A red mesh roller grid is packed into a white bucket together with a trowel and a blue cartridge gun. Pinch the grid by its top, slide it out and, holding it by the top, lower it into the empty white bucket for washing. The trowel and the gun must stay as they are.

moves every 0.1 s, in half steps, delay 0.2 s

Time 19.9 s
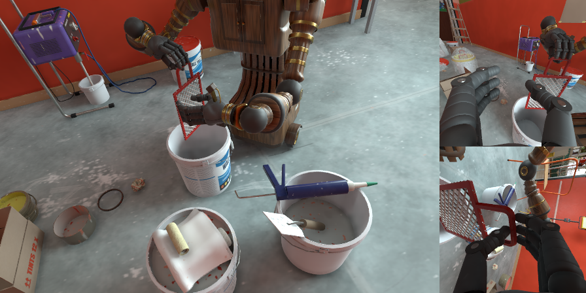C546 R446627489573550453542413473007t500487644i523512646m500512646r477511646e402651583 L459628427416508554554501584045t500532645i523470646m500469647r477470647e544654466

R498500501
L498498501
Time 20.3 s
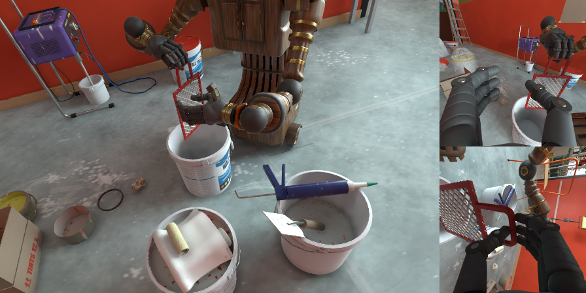C546 R446626489573550453542413473007t500487644i523512646m500512646r477511646e401650584 L458627427416508554555501584045t500532645i523470646m500469647r477470647e544654466

R510538492
R517564487503500501500
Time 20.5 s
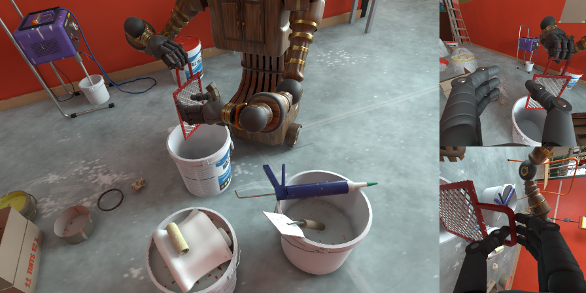C546 R446627489573550453542413473007t500487644i523512646m500512646r477511646e401651584 L458627427416508554555501584045t500532645i523470646m500469647r477470647e544654466

R519584482503500503500
R518598480
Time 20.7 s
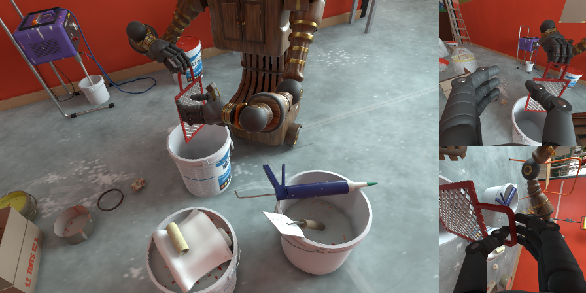C546 R447632488572551453543414473007t500487644i523512646m500512646r477511646e405654583 L458627427416508554555501584045t500532645i523470646m500469647r477470647e544654466

R515602482
R513604484501500502500
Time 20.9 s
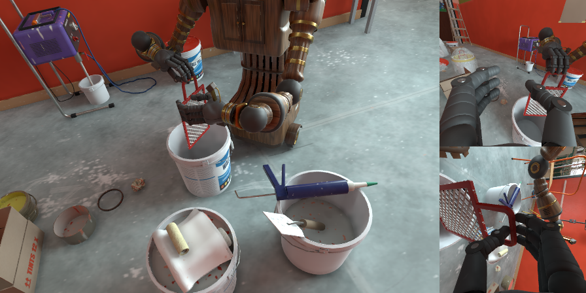C546 R449643485572552454543414472007t500487644i523512646m500512646r477511646e415662581 L458627427416508554554501584045t500532645i523470646m500469647r477470647e544654466

R516604486 L500498500
R516604486503500503500
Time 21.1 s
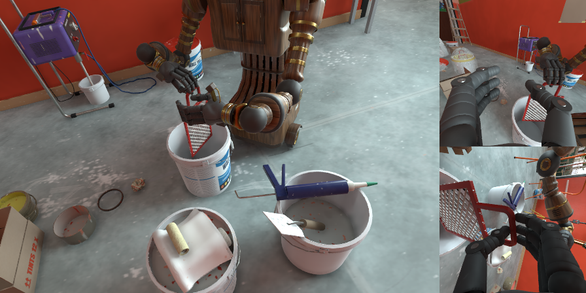C546 R451654484572552454543414472007t500487644i523512646m500512646r477511646e425668581 L458627427417508554555501584045t500532645i523470646m500469647r477470647e544654466

R519604487504500505500 L502500499
R521602488503500508500 L503498501
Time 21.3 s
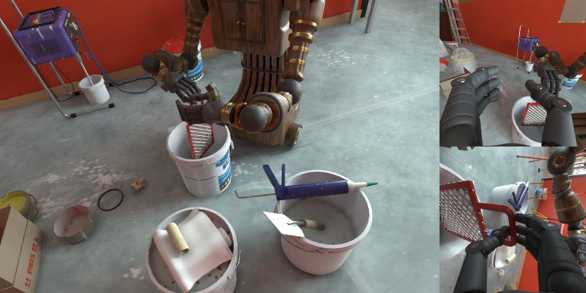C546 R452666482572552454544415472007t500487644i523512646m500512646r477511646e435672582 L458627427416508554555501584045t500532645i523470646m500469647r477470647e544654466

R520602486503500508500
R522602485504500505500
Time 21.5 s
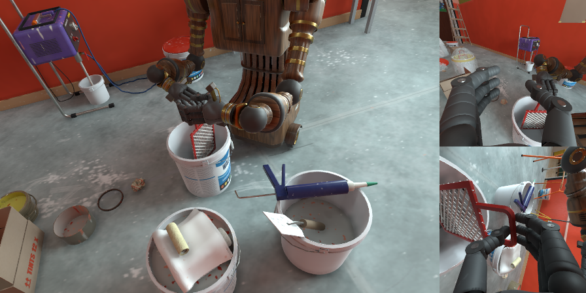C546 R455678481571554455545416471007t500487644i523512646m500512646r477511646e444674581 L458627427416508554554501584045t500532645i523470646m500469647r477470647e544654466

R525600487504502505500
R525592487505502507500
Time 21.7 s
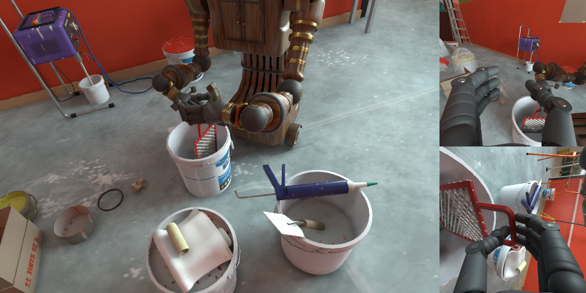C546 R456687479570556456547417470007t500487644i523512646m500512646r477511646e451676580 L459627427416508554554501584045t500532645i523470646m500469647r477470647e544654466

R522580485505500507500
R519564487503500508500
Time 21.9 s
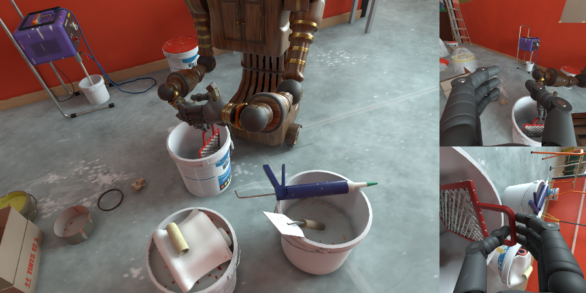C546 R459698478569557456548418469007t500487644i523512646m500512646r477511646e458676579 L459627427416508554554501584045t500532645i523470646m500469647r477470647e544654466

R515550490502500506500
R515536494501500504500
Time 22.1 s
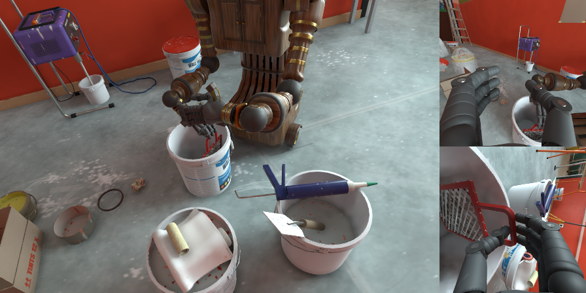C546 R462709476568560458550420467007t500487644i523512646m500512646r477511646e462677576 L458627427416508554555501584045t500532645i523470646m500469647r477470647e544654466

R511526494501502504500 L500498500
R505516496
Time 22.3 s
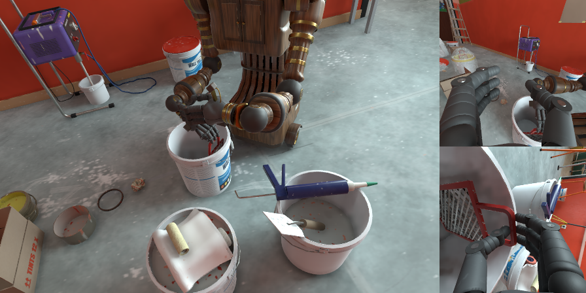C546 R464714475567561458552421467007t500487644i523512646m500512646r477511646e465677575 L459627427416508554554501584045t500532645i523470646m500469647r477470647e544654466

R499504498
L499500503
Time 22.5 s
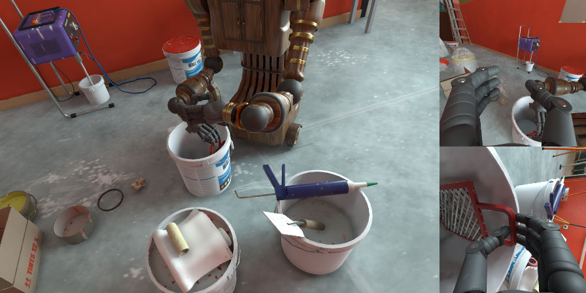C546 R465717474566562458552422467007t500487644i523512646m500512646r477511646e467677574 L459627427416508554554501584045t500532645i523470646m500469647r477470647e544654466

R498498501t500526486i500482492
Rt500521489i500486494m500486494r500486494 L500500500
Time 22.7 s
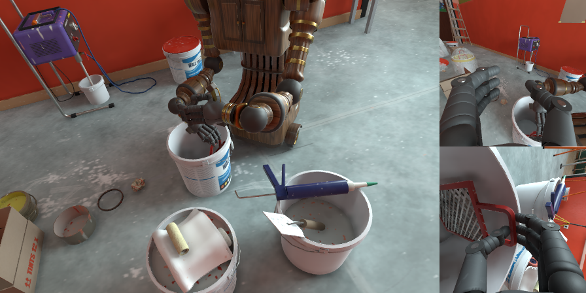C546 R465717474566562458553422466007t500487644i523512646m500512646r477511646e467677574 L459627427416508554555501584045t500532645i523470646m500469647r477470647e544654466

Rt500509497i500494498m500495498r500495498
Rt500499500i500501500m500501500r500501500
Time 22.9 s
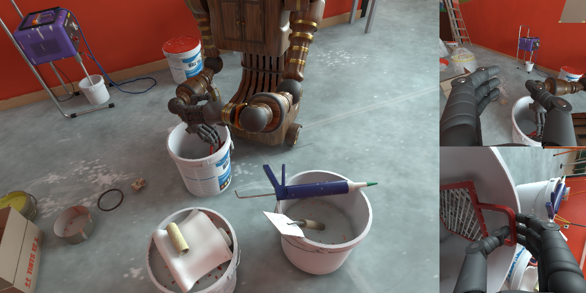C546 R465717474566562458553422466007t500487644i523512646m500511646r477511646e467677574 L458627427416508554555501584045t500532645i523470646m500469647r477470647e544654466

Rt500498500i500502500m500502500r500502500
Rt500498500i500503500m500503500r500503500
